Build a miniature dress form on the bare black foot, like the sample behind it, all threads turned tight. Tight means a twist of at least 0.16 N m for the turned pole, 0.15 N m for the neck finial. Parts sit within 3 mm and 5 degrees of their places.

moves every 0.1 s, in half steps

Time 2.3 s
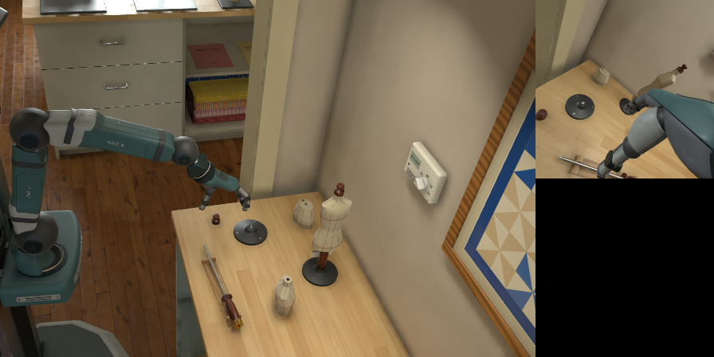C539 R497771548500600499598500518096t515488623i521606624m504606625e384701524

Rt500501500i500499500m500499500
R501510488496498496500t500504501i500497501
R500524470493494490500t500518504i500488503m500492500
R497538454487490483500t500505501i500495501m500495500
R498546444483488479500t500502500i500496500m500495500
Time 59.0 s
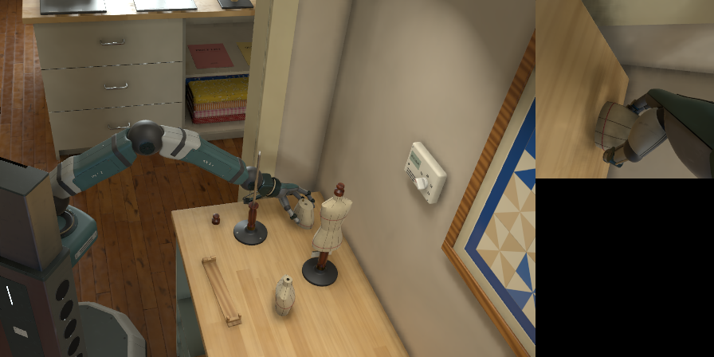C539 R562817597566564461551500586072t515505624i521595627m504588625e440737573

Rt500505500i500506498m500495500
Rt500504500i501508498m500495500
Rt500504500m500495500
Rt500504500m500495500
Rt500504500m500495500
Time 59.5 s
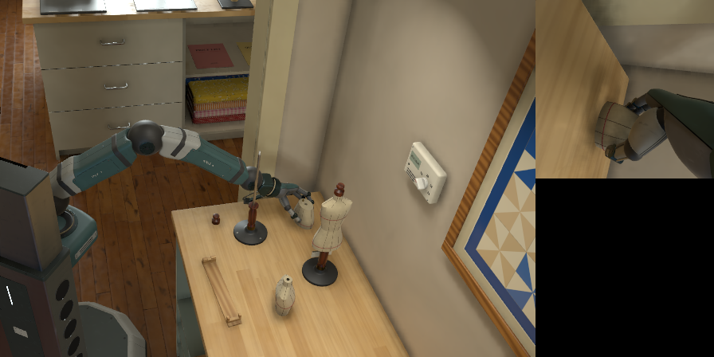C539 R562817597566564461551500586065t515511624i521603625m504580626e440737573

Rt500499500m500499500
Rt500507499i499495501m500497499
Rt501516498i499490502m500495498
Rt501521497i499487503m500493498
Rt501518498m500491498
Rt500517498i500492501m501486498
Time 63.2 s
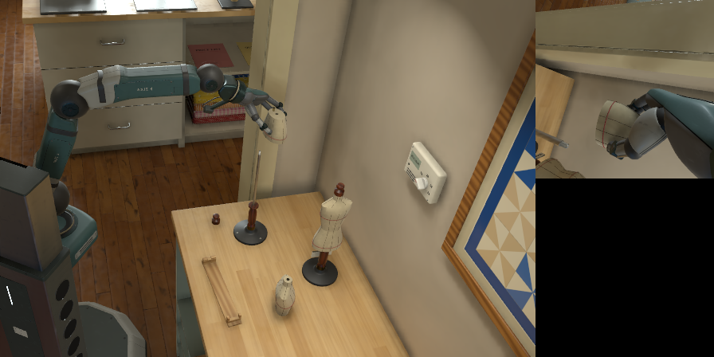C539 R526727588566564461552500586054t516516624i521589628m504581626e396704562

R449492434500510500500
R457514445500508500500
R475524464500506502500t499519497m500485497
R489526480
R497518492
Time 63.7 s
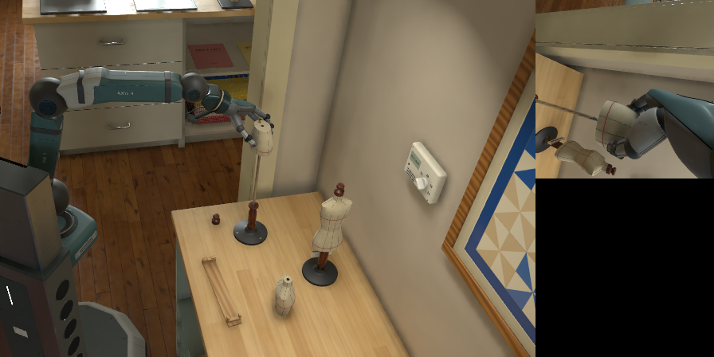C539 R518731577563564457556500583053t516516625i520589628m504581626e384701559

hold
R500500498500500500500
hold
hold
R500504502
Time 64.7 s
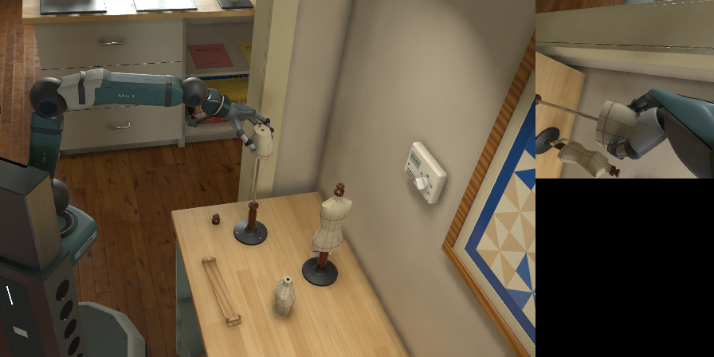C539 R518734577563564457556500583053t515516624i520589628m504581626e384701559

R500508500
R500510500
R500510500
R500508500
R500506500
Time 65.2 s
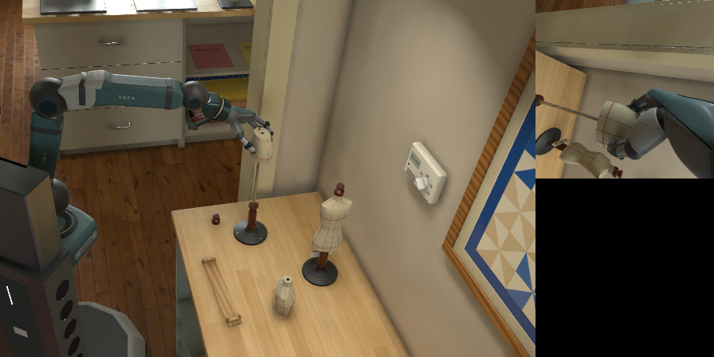C539 R519737577563564457556500583053t515516624i521589628m504581626e384701559

hold
hold
hold
R498530502
R498562500
R500594500t505519497i500496500m501487498
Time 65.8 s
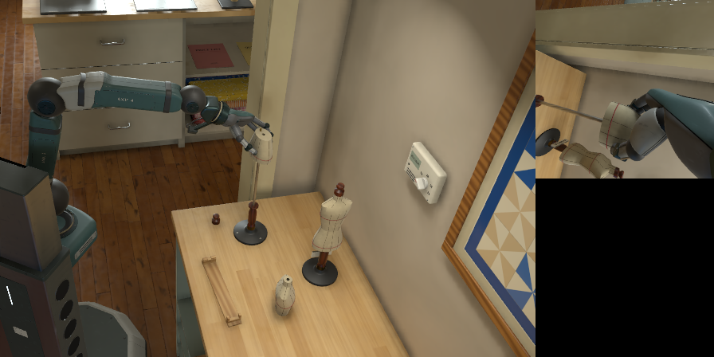C539 R518740577565563457556498583054t507517623i520589628m501583625e384701559

R502622502
R502610500t505519497
R502606498
R502602500
R500594500t501518496i500496500
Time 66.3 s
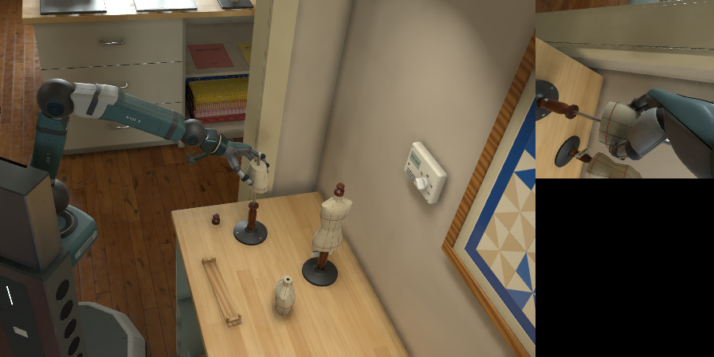C539 R518769577563564457556500583054t513517624i521589628m504583626e389702560

R500584500
R500572500
R500552500
R502534500t500513498i500497500m500489498
R500520500t500505500i500499500m500496500
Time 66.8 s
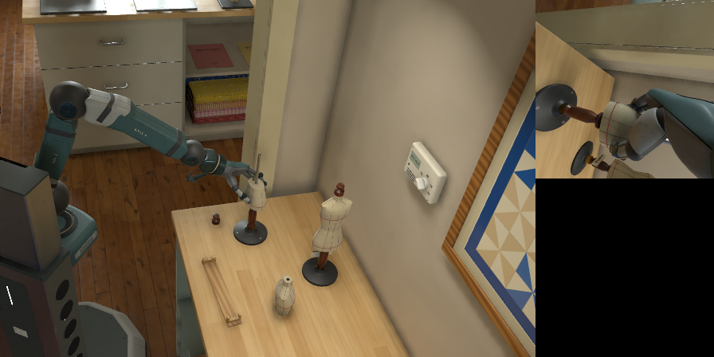C539 R518785577563564457556500583054t512517623i521589627m504583626e396704561

Rt500499500i500501500m500501500
Rt500497500i500503501m500503500
Rt500495500m500505500
Rt502482500i500511498m500511499
Rt503485500i500513496m500508499
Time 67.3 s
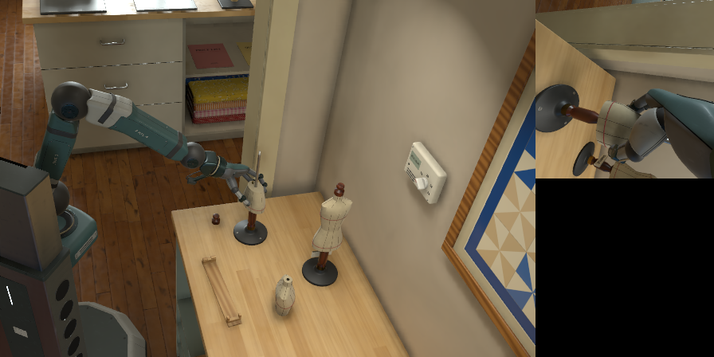C539 R518786577563564457556500583068t512509624i521594628m504590626e396704561

Ri500511497
Rt502497500i500504499m501500500
Ri500498501
Ri500494501
Ri500495500
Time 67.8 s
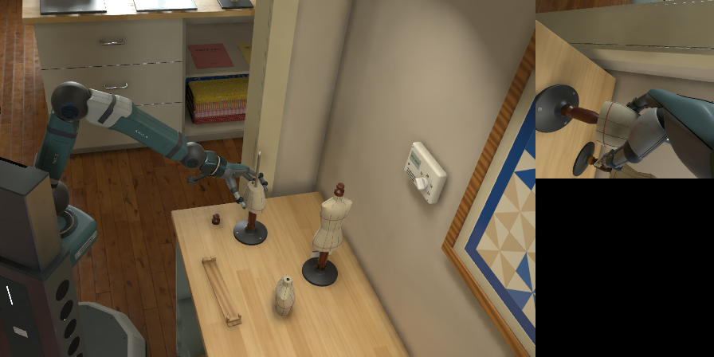C539 R518786577563564457556500583083t515499624i521601626m504594625e396704561

Ri500494500
R498498502t500497500i500503498m500504500
R487488508500498500500i500502498
R473472518500496500500t500494500i500505499m500506500
R456454528500492500500i500504500m500505500
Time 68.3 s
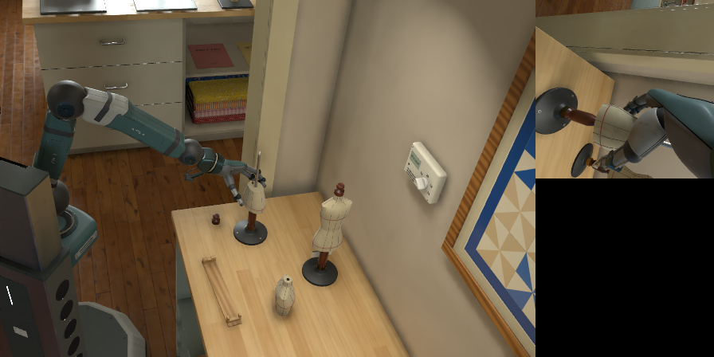C539 R515783579564564458555500584088t515495624i521599625m504598625e393703561

R443442528502492502500t500496500m500504500
R442436498505502507500t500497500i500502500m500503500
R445438460508512511500
R457448431510522514500
R474462415510528514500
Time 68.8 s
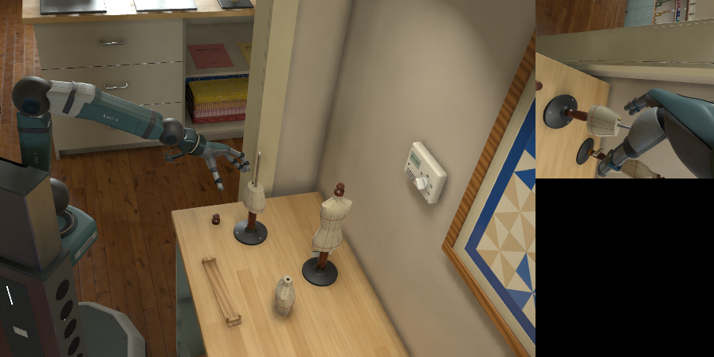C539 R501767575557571458560499580096t515490624i521603625m504603625e373700557

R500490405509528509500
R522516402503526505500
R542536409500520502500
R552550419496516497500
R559558426495512495500
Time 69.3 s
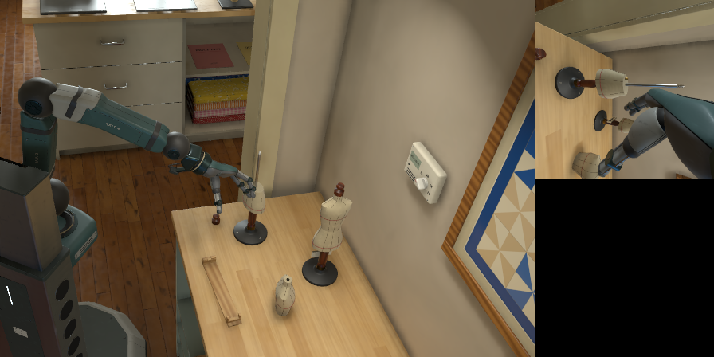C539 R506772551545574450575499566096t515490624i521603625m504603625e380701557

R560562432495508495500
R562564436493506495500
R562566438493506495500
R563566440493506493500
R561564444491504493500
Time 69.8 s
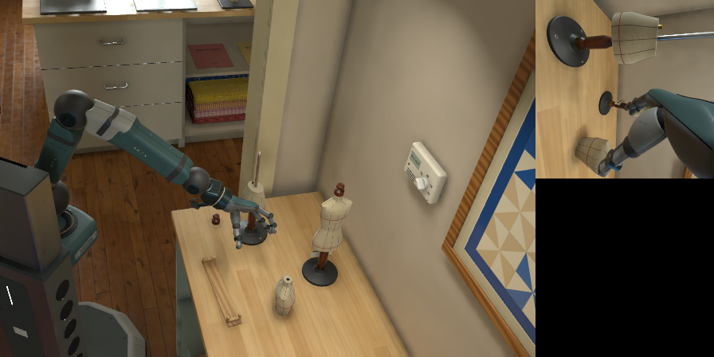C539 R523789535544569443579500561096t515490624i521603625m504603625e403706553

R554558449493504495500
R547548456495502495500
R535538467494502497500
R524528477496502497500
R514514488
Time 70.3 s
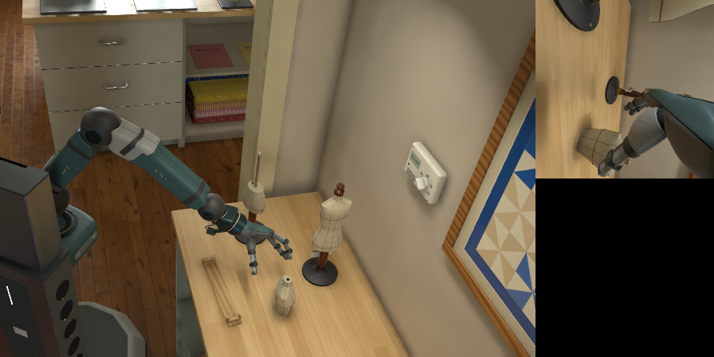C539 R534801524545565438581500559096t515490624i521603625m504603625e417714549

hold
hold
hold
hold
R511516483500502500500t500501500
R521534467500504500500t500503501i500497500m500497500
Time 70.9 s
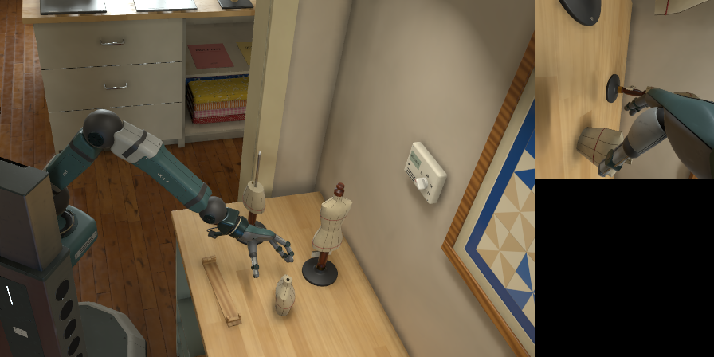C539 R536802522544564438581500558096t515491624i521603625m504603625e419715548

R529544456500506500500t500507502i500497501m500498500
R529544454500506500500t500505500i500497500m500496500
R527544455500506500500t500502500i500498500m500499500
R524540461500506500500t500507501i500494501m500497500
R518530470t500502500i500497500m500495500
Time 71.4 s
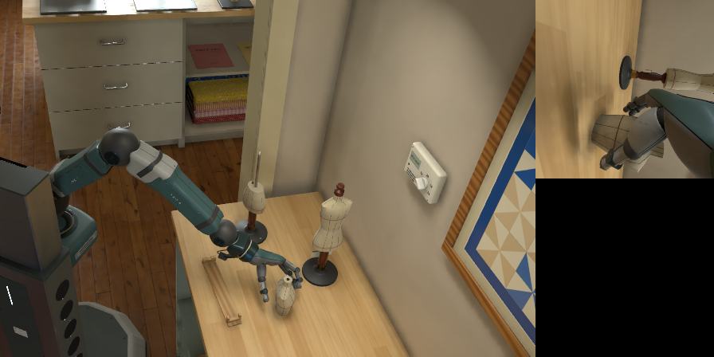C539 R543814510540565435585500553086t515497625i521598626m504600625e430725543

R513522478498502500500t500505500i500497500m500498500
R506512489t500499499i500500499m500498500
R503502496t500504500i500498500m500497500
Rt500497500i500502500m499500500
Rt500505500i500497500m500498500
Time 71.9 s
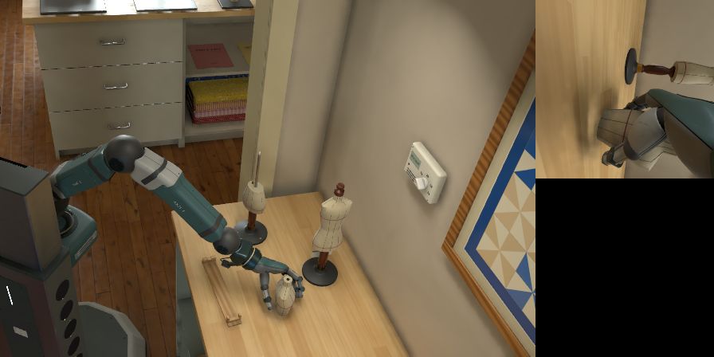C539 R545817507540564434585501552080t515500625i521595626m504595625e432727541

Rt500501499m500495500
Rt500501499m500495500
Rt500502500i500497500m500495500
Rt500504500i500497500m500495500
Ri500497500m500495500
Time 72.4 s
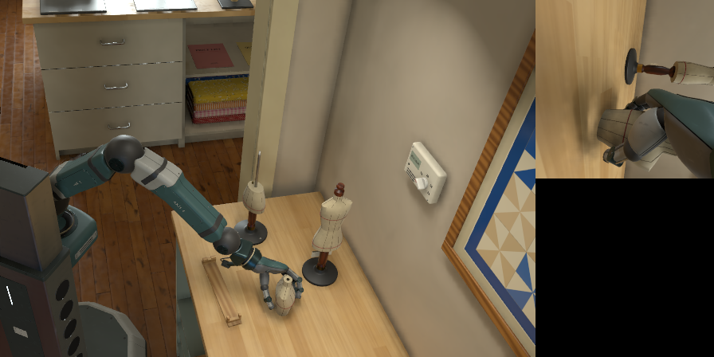C539 R545817507540564434585501552068t515505625i521589626m504588625e432727541

Rt500503500i500497500m500495500
Rt500504500i500497500m500495500
Rt500504500i500497500m500495500
Rt500504500i500497500m500495500
Rt500504500i500496500m500495500
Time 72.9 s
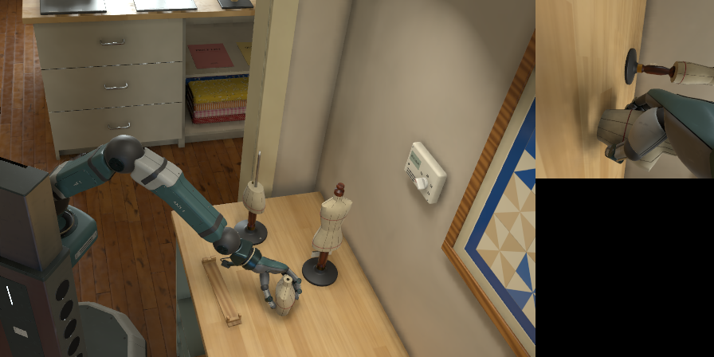C539 R545817507540564435585501552057t515511625i521585626m504580625e432727541

Rt500504500m500495500
Rt500504500i500496500m500500499
Rt500499500i500496500m500501500
Ri500496500
Ri500495500
Rt500508499i500496499m500498499
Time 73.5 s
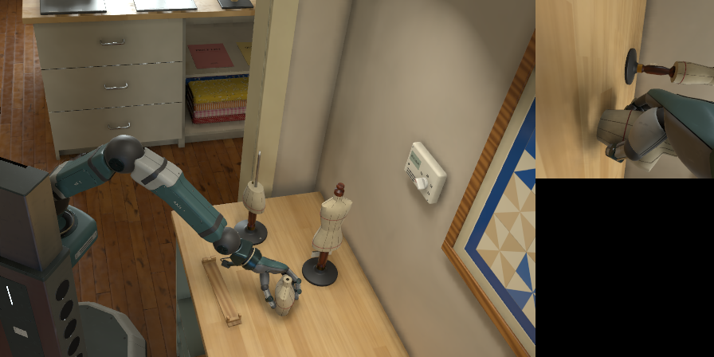C539 R545817507540564435585501552053t515511625i521579626m504580625e432727541

Rt501517498i500491499m500495499
Rt501526495i500487497m500492498
Rt501523496i500485498
Rt502524496i499483497m500491499
hold
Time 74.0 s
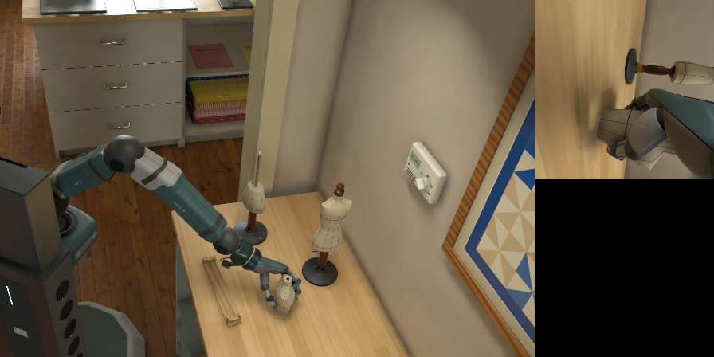C539 R545817507540564435585501552048t515515624i521578625m504577625e432727541

Rt502524495
Rm500492498
hold
hold
hold
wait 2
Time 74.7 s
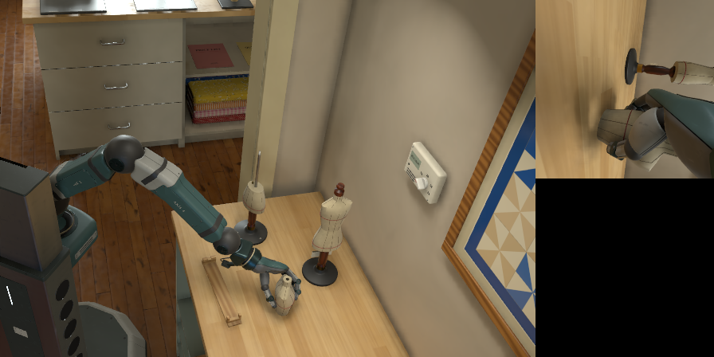C539 R545817507540564435585501552047t515515624i521578625m504577625e432727541

R498472502
R497444506
R491422517500498500500
R487414531500496500500
R481414544500494500500
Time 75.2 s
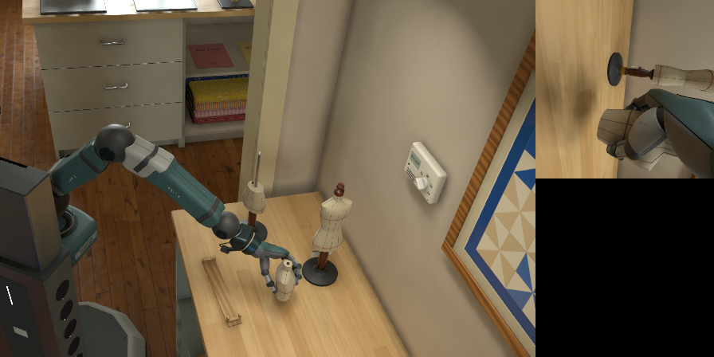C539 R544802511541564435584500554047t515515624i521578625m504577625e425720544

R476416553500492500500
R475418559500492500500
R475418559502492500500
R475418561500490500500
R475418561500490500500
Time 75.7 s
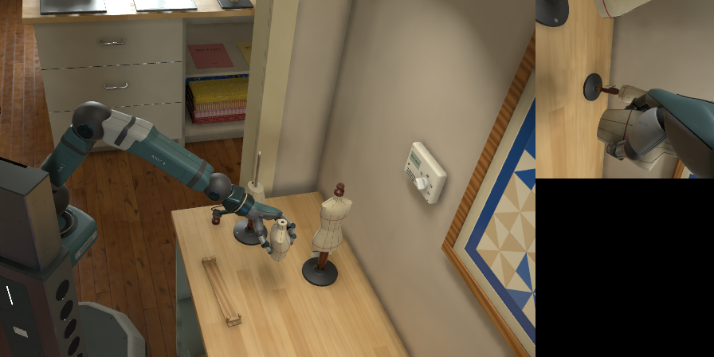C539 R537779527547564439579500561047t515515624i521578625m504577625e410709551

R475418561500490500500
R475418559500490500500
R475418561500490500500
R475418561502490500500
R475418561502490500500
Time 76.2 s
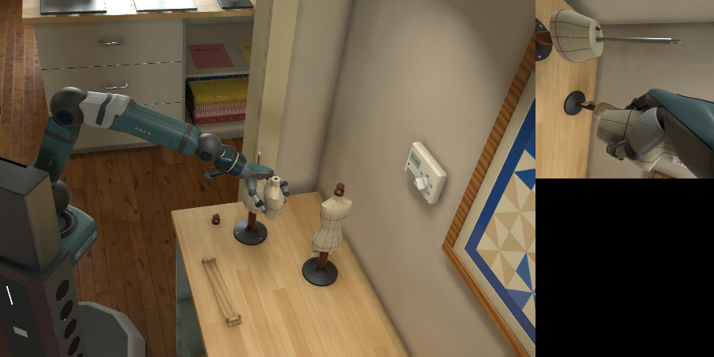C539 R530757543552564444573500568047t515515624i521578625m504577625e396704555

R477418561500488500500
R475420563500488502500
R475422563500488500500
R476426565500488500500t500524495m501492498
R476430567500488500500
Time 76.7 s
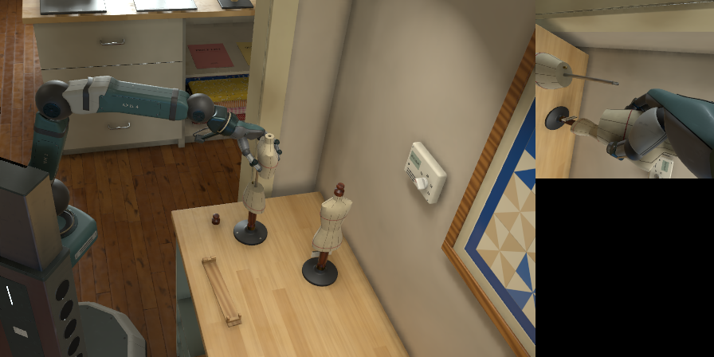C539 R523735561558564450565500576047t515515624i521578625m504577625e388702558

R479444564500488500500
R481462558500488500500
R486486555500490500500
R491508551502490500500
R495522536
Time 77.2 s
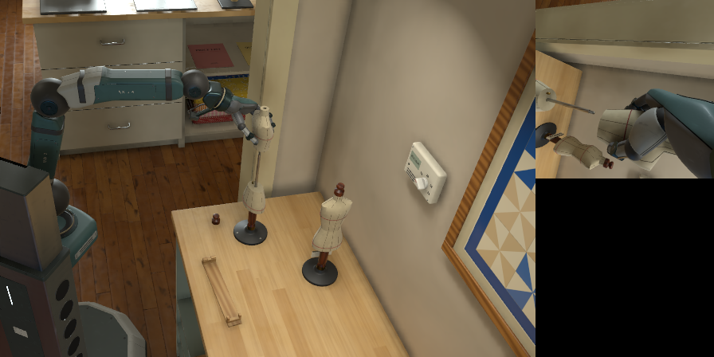C539 R519727576563564456557500582047t514515624i521578625m504577625e385701559

R497526518500496500500
R497516506
hold
hold
hold
R502500500
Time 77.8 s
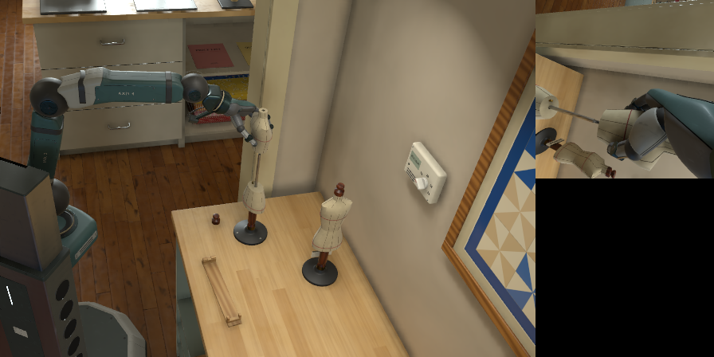C539 R519731578564564457555500583047t514515624i521578625m504577625e385701559

R502504500t502524495
R504508501
R504510501
R502510500
R500510500
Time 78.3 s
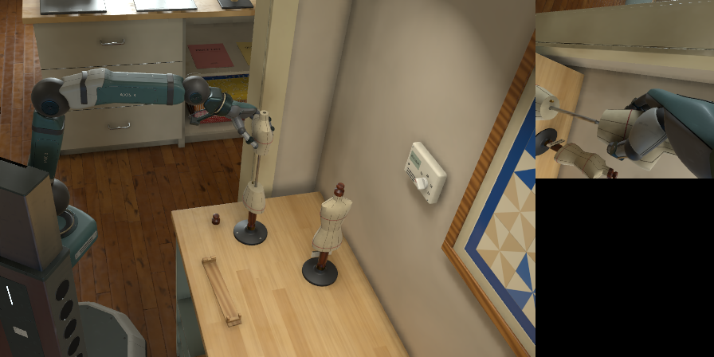C539 R519733579564564457556500583047t515515624i521578625m504577625e385701559

R500510500
R500510500
R500510500
R500510500
R500510500
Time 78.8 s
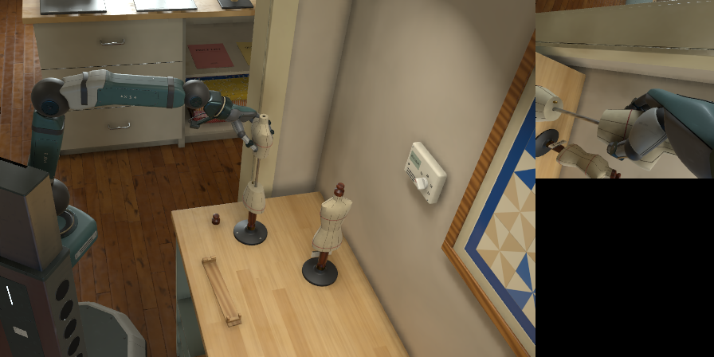C539 R520736579564564457556500583047t515515624i521578625m504577625e385701559

hold
hold
hold
R498522500
R498546500
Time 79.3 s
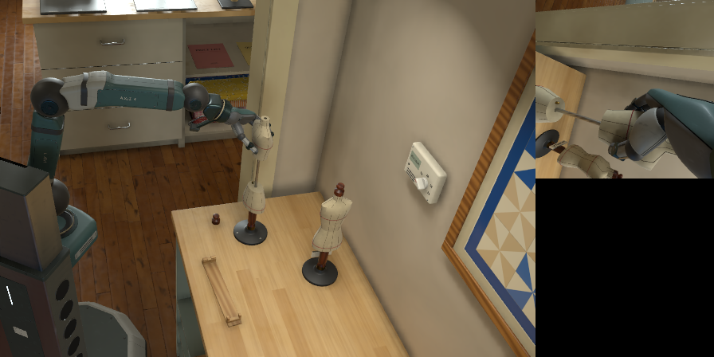C539 R519738579565563458555499583047t510516624i520578625m504578625e385701559

R500572500t506524495m500490497
R502594500t507523496i501484497m500491498
R500576500
R498568502t500525495i500485498m500494499
R502558502
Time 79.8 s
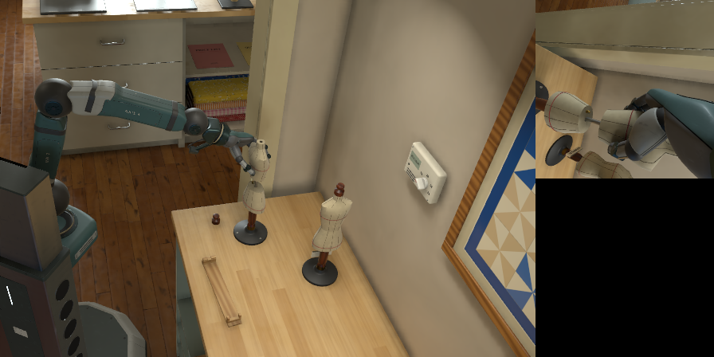C539 R519759579564564457556500583047t513515624i521577625m504577625e387702559

R500546500
R500532500
R500524500t500519497i499489498m500495499
Rt500506500i500496500m500498500
Rt500499500i500501500m500501500
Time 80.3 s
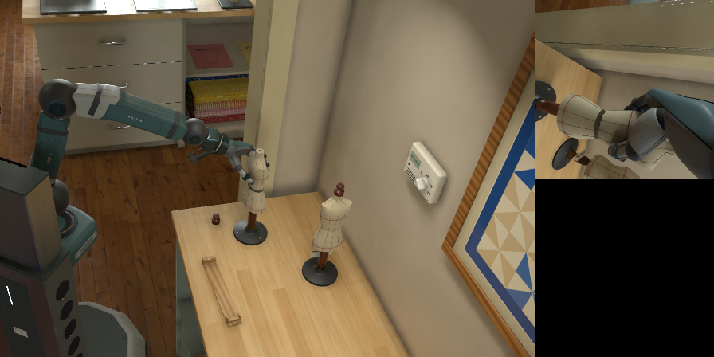C539 R519766579564564457556500583049t512514624i521578626m504577625e389702560

R500500500t501497500i500503500m500503500
Rt500496500i500505500m500505500
Rt501491500i500510500m500510500
Rt502494500i500508500m500508500
Ri500504500m500504500
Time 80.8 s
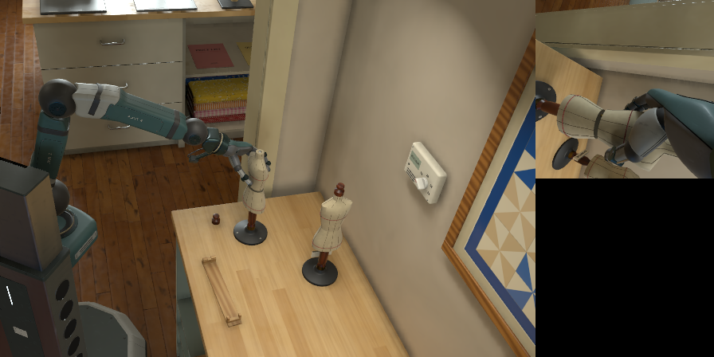C539 R519766579564564457556500583067t514506624i521588626m504587625e389702560

Rt501500500m500501500
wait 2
R498488500t500496500i500504500m500504500
R498476500t500494500i500506500m500506500
R496472499t500493500i500507500m500507500
R496472499t500495500i500505500m500506500
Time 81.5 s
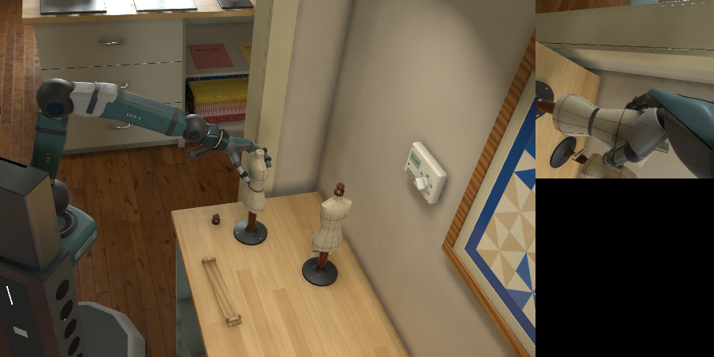C539 R519762579564564457555500583077t515501624i521593626m504593625e388702560

R494470499t500492500i500507500m500508500
R491470495
R485476490500502500500t501495500i500505500m500505500
R480484485
R473492492
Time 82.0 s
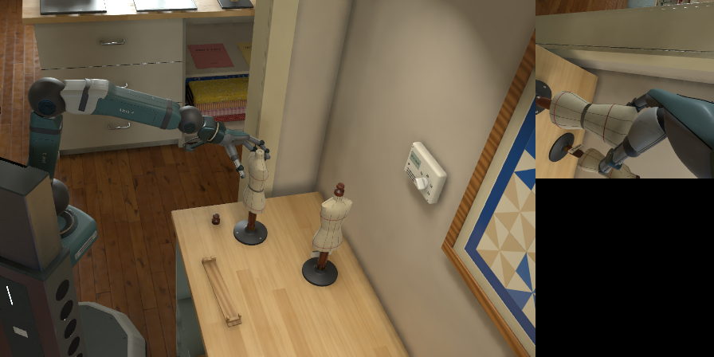C539 R515755577563564457556500583095t515492624i521602626m504602626e383701559

R469498502
R477500503500498500500
R488502502
R496500501
R498500500
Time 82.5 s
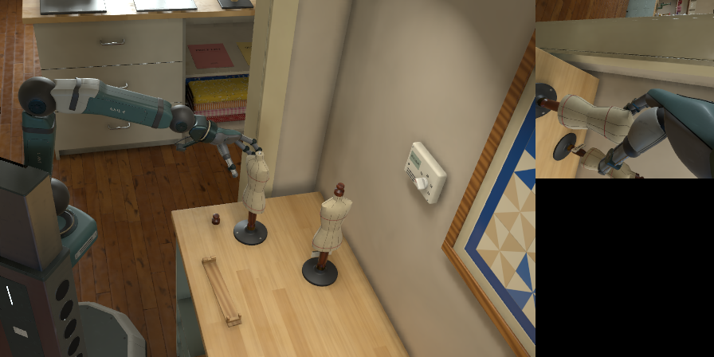C539 R510755577564564457555500583094t515492624i521600626m504602626e378701558

hold
hold
R508500517500498500500
R509500536500494500500
R483500546500490500500
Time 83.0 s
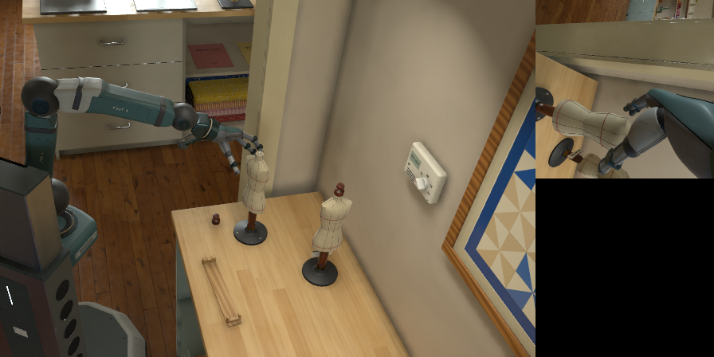C539 R511755582565564460553500585094t515492624i521600626m504602626e380701558

R453496548500488500500
R441490542500488500500
R447490531500490500500
R461492521
R472492514502496500500
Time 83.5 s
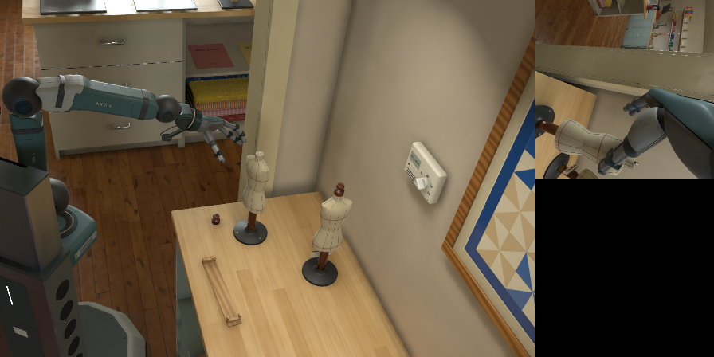C539 R498753590569564465545500589094t515492624i521600626m504602626e369700556

R485496508
R495500503
hold
hold
R516504490500502500500
R533510479500506500500
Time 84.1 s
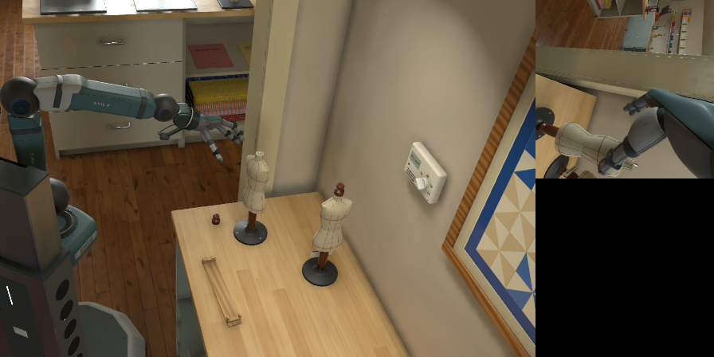C539 R498753590569564465545499589094t515492624i521600626m504602626e369700556

R551516469500510502500
R559516466500510500500
R557512480
R551508497500502500500
R538504505
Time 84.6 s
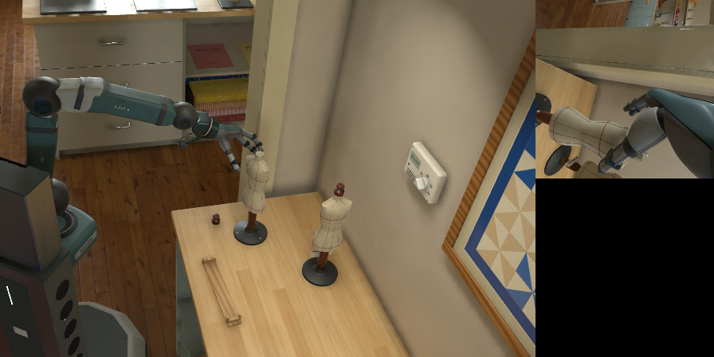C539 R513757585565565461551500586094t515492624i521600626m504602626e382701559

R525500510
R508498517500496498500
R496500526500494498500
R495500523
R498500514500496500500
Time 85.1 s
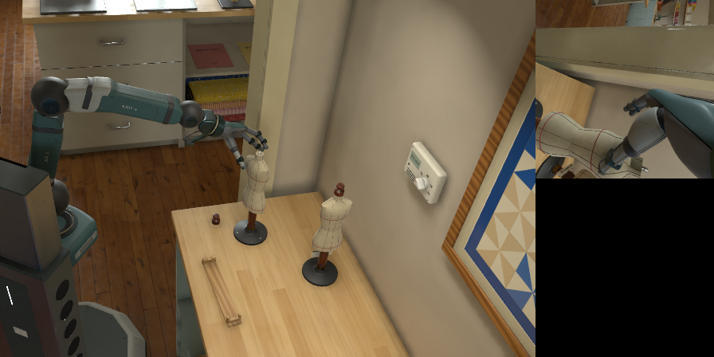C539 R515757590567564463549500587094t515492624i521600626m504602626e385701560

R499500506
hold
hold
hold
R499500504
R499500506
